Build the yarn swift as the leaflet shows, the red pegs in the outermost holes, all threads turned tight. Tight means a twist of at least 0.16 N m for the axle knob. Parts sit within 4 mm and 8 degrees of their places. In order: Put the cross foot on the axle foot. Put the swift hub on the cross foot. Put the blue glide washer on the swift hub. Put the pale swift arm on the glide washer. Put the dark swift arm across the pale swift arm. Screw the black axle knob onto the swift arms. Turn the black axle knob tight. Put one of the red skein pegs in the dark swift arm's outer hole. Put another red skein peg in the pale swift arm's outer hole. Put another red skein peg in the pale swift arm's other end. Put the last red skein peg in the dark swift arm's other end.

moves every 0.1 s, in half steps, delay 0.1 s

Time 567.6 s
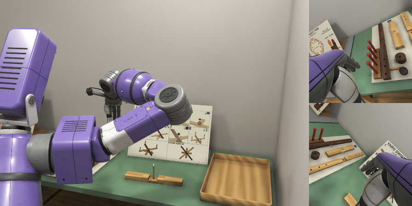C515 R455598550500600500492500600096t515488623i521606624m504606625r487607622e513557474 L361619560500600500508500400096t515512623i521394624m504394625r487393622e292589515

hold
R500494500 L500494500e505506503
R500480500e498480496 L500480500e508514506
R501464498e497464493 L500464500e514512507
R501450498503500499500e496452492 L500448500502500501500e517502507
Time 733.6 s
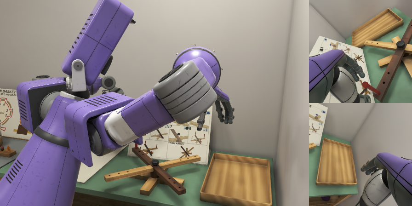C515 R545576488500600500576500565096t515488623i521606624m504606625r487607622e513529397 L466618613500600504400500507038t515480624i524427625m506426626r490460565e375569592

L364518504497484501500
L363524513497484501500
L366522515497484501500e412506423
L365522519497482501500e422510420
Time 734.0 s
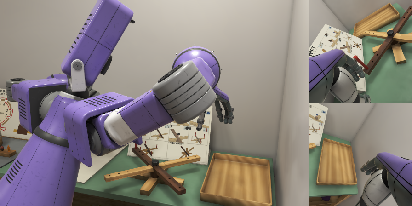C515 R544576488500600500576500565096t515488623i521606624m504606625r487607622e513529397 L438621613500600503400500495038t515480624i524427625m506426626r490460566e353569579

L367520520497482501500e437512425
L364522521497482501500e448506428
L367522520497484501500e457508432
L367522520497486501500e468514441
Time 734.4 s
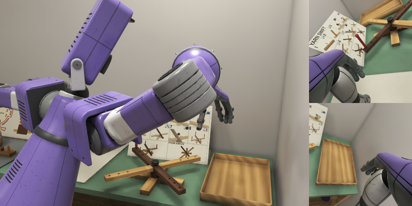C515 R544576488500600500576500565096t515488623i521606624m504606625r487607622e513529397 L410626617500600501402500483038t515480624i524427625m506426626r490460566e338571562

L369520522497486501500
L383522519
L405528515
L433530512
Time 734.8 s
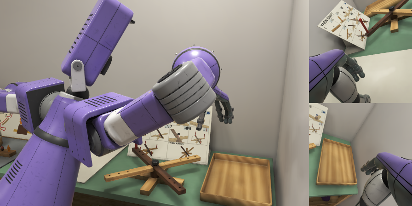C515 R544575488500600500576500565096t515488623i521606624m504606625r487607622e513529397 L384630621501600500403501475038t515480624i524427625m506426626r490460566e333573551

L461528507
L483518503
L494508501
hold
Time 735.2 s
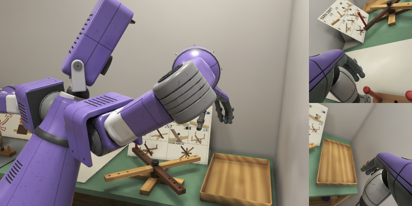C515 R544576488500600500576500565096t515488623i521606624m504606625r487607622e513529397 L377635622500600499403500475038t515480624i524427625m506426626r490460566e333575550

hold
L502512501t500498500i500503500m500503500
L503526502502500501500t500496500i500505500m500505500
L502538501t500496500i500505500m500505500
